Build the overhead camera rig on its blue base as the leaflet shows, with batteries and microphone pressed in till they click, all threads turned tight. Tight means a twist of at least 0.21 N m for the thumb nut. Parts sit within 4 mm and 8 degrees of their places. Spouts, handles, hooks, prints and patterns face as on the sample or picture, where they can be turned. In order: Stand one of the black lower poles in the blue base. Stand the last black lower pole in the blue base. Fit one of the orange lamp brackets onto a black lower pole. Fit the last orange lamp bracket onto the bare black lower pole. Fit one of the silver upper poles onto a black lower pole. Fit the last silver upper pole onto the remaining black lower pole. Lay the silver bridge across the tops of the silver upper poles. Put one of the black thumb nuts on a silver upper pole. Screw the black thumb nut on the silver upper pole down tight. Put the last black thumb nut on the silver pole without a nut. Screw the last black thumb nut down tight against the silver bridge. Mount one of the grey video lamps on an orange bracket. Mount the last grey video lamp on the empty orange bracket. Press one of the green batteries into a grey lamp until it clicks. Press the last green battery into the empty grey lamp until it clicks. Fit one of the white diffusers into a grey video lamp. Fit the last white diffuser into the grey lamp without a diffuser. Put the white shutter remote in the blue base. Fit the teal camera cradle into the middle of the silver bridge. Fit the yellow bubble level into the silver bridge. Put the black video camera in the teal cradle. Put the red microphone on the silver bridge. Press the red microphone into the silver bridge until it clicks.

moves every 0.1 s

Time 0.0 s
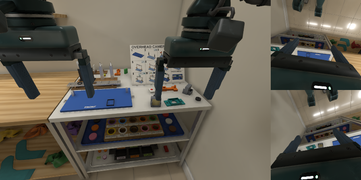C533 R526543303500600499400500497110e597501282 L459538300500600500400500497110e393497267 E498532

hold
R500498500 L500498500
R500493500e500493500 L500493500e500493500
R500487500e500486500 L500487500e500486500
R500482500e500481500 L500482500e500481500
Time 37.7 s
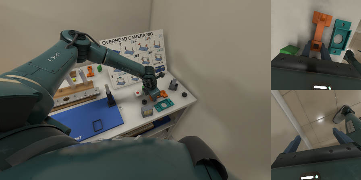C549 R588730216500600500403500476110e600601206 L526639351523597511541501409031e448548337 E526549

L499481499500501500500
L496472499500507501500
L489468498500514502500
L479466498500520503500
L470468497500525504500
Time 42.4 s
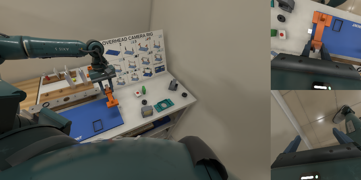C549 R588730216500600500403500476110e600601206 L465611340511597477409500459031e395538316 E526549

hold
L500501500500500500515
hold
hold
hold
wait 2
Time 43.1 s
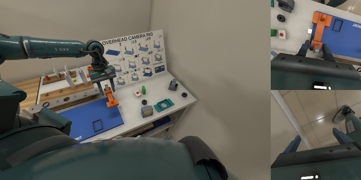C549 R588730216500600500403500476110e600601206 L465611340511597477409500459046e395539316 E526549

L499495501
L499487503e500493499
L498480505500499501500
L497477506501497502500
L493478511501491503500
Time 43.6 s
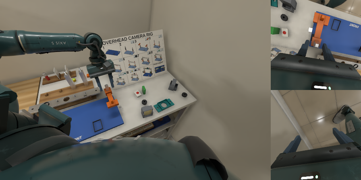C549 R588730216500600500403500476110e600601206 L464604342510597478410499457046e395536315 E526549

L487480518502484504500
L483485525503478506508
L480492529504475507500
L478497531505473507500
L479499530505472506500
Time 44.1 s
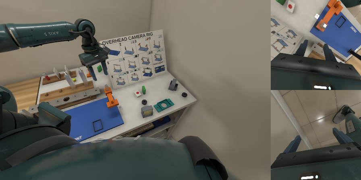C549 R588730216500600500403500476110e600601206 L454597356507599487435495424054e393535314 E526549

L480500529505472505500
L481500528505473504500
L482500527506473504500
L482500526506472504500e501498501
L483500525506472503500e501495500
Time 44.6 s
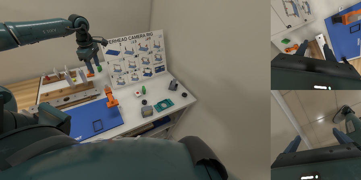C549 R588730216500600500403500476110e599601206 L444597371502600500483500401054e393535314 E526549

L483500525507472501500
L483500525507472501500
L483500524507472500500
L483500524507473500500
L483500524508473499500
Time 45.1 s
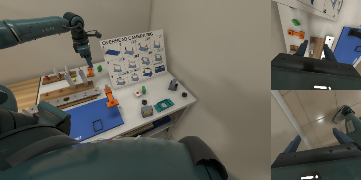C549 R588730216500600500403500476110e600601206 L434597385498599513536513407054e394534315 E526549

L484500525508473498500
L483501525508472498500
L483503524508472497500
L483505524509473496500
L484509524509474495500
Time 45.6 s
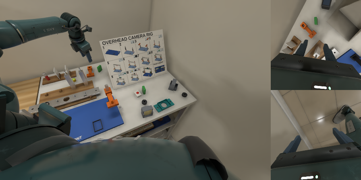C549 R588730216500600500403500476110e600601206 L425598399493596526578521441054e396535317 E526549

L484514522509474495500
L485519520509473494500
L487523518510473494500e506504505
L488526516510474493500
L488529515510475492500
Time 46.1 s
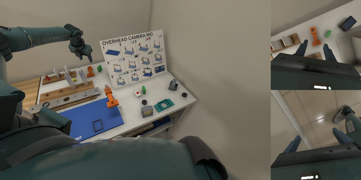C549 R588730216500600500403500476110e600601206 L417609409488592538598517490054e400538320 E526549

L489531514510476492500
L491530514509478492500
L492528514508482493500
L494525513506487495500
L495520511504492497500
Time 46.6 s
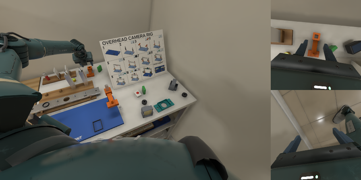C549 R588730216500600500403500476110e600601206 L413625417485587547596502528054e406546324 E526549

L496516509502496499500
L498511506
L500505503
L500501501
hold
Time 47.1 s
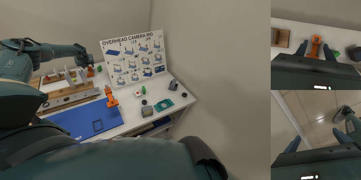C549 R588730216500600500403500476110e600601206 L412630420484587548595500531054e410550326 E526549

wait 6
L499500500
hold
hold
hold
L499507505500501500500
L498513510
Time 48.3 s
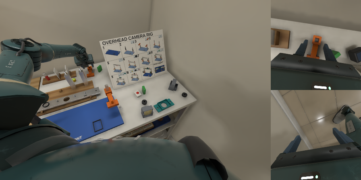C549 R588730216500600500403500476110e600601206 L411631421485587548595500530054e411551327 E526549

L499516512500501500500
L498515510
L498512507
L499508504
L499504502
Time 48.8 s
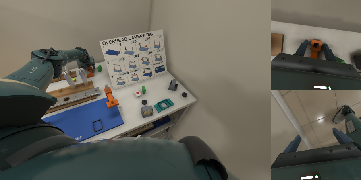C549 R588730216500600500403500476110e600601206 L410638425485587548596500530054e423560330 E526549

hold
hold
L501500500500500500460
L500500500500500500460
L500500500500500500460
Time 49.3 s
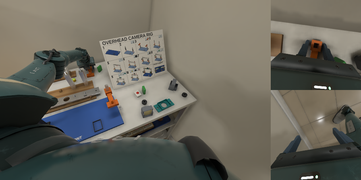C549 R588730216500600500403500476110e600601206 L410639425485587548596500530040e423561330 E526549

L500500500500500500460
hold
hold
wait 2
L500491500
L501481500
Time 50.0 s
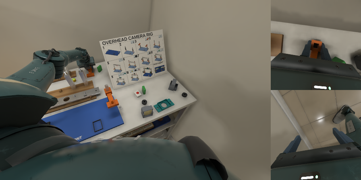C549 R588730216500600500403500476110e600601206 L410638425485587548596500529031e422560330 E526549

L501473498500502500500
L503467497499504500500
L506459493499506499500
L510452489499509499500
L513448486498511500500
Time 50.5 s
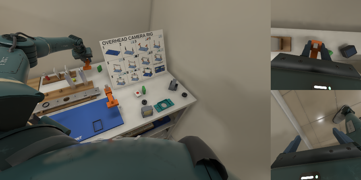C549 R588730216500600500403500476110e600601206 L413617423490587548598500520031e407545325 E526549

L516447484498512500500e475475482
L519449481499512499500e477479482
L522453477499513499500
L528461470499514500500
L533469465499514500500
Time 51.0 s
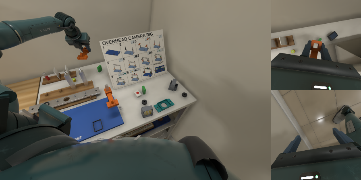C549 R588730216500600500403500476110e599601206 L424591411501588548600500497031e394536315 E526549

L536481461500514499500
L539490458500514499500
L540496457500514500500
L541499457500513500500
L540500456500512499500
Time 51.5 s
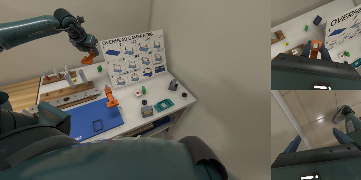C549 R588730216500600500403500476110e600601206 L442585390512587547597500474031e386537306 E526549

L539501457501512499500
L535501462501510500500
L530501468500507500500
L522500476500505500500
L514500484500503500500
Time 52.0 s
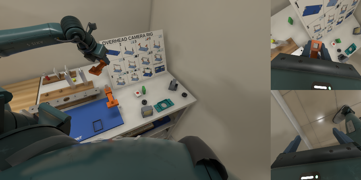C549 R588730216500600500403500476110e599601206 L462585369521586546590500457031e385538304 E526549

L507500492
L503500498
hold
hold
hold
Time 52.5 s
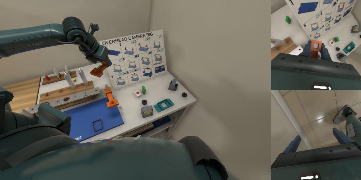C549 R588730216500600500403500476110e600601206 L464585366522587545590500457031e386538305 E526549

B500500506
B501499515
B501497526
B502495536
B503494546
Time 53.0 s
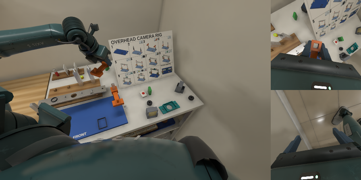C549 R588730216500600500403500476110e600601206 L464585367522587545590500457031e386538305 E526549

B504494554
B504493561
B504492568
B504492573
L500500500 B505492576
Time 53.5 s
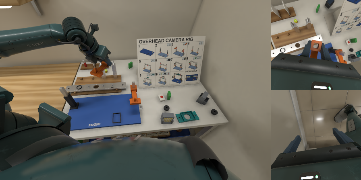C549 R588730216500600500403500476110e599601206 L464585367522587545590500457031e385538305 E526549

B505491577
B505491578
B505491577
B505491575
B505492570
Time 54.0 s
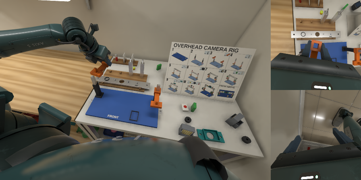C549 R588730216500600500403500476110e598601203 L464585367522587545590500457031e387538308 E526549

B504493565
B504494558
B503494550
B502495541
B502496532
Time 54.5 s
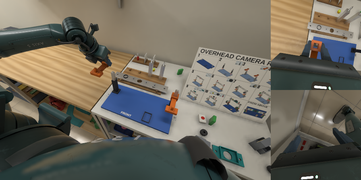C549 R588730216500600500403500476110e599601205 L464585367522587545590500456031e386538306 E526549

B502498522
B501499511
hold
hold
hold
